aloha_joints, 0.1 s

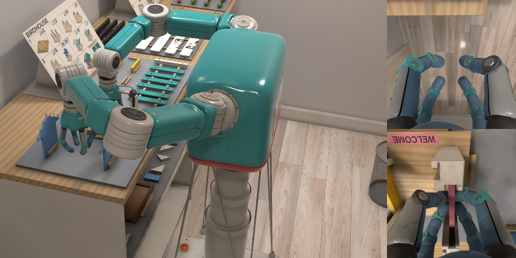R joints 95 20 -81 83 94 -82 36, 438 24 89, 0 1 -100, 71 70 1, 9, tips 0 -11 122, 12 0 123, 0 12 122, -11 0 123. L joints 100 93 -86 119 -70 87 -90, 380 366 214, 0 0 -100, -71 -70 0, 32, tips 0 23 123, 22 0 123, 0 -22 123, -23 0 123. Torso joints 391. Base. Camera -193 1414 1083, 19 -80 -57, -97 -26 4
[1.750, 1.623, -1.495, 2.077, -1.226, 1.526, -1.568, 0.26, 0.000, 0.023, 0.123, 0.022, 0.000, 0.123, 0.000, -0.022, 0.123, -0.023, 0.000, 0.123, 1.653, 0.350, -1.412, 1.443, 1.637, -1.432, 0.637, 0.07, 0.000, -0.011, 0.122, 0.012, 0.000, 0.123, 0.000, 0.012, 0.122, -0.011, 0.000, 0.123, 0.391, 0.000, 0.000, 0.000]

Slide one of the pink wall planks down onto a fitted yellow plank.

[1.750, 1.623, -1.495, 2.077, -1.226, 1.526, -1.568, 0.26, 0.000, 0.024, 0.124, 0.021, 0.000, 0.122, 0.000, -0.023, 0.123, -0.024, 0.000, 0.124, 1.654, 0.350, -1.412, 1.443, 1.637, -1.432, 0.637, 0.00, 0.000, -0.011, 0.122, 0.012, 0.000, 0.123, 0.000, 0.012, 0.122, -0.011, 0.000, 0.123, 0.391, 0.000, 0.000, 0.000]
